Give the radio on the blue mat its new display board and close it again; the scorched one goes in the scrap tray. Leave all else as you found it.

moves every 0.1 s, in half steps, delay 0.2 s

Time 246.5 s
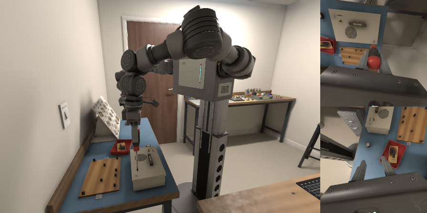C516 R448580479534582455420500440044e433506569 L471572376500600500511500401029e525481356

L498506496
L500508498
L500508500
L500510500
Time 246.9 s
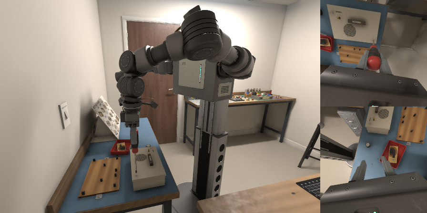C516 R448580479534582455420500440044e433506569 L471573375500600500514500401029e525482356

L500512500
L500512500500508500500
L500508500500550500500
L500504500500596500500e498480508
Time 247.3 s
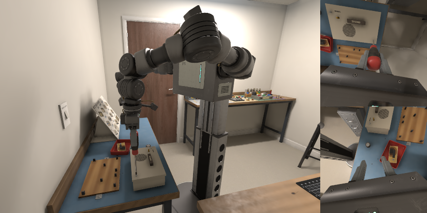C516 R448580479534582455420500440044e433506569 L471575375500600500514500401029e525483356

L500502500500624500500
L500502502500630500500
L500502502500632500500e493472518
L500502502500634500500
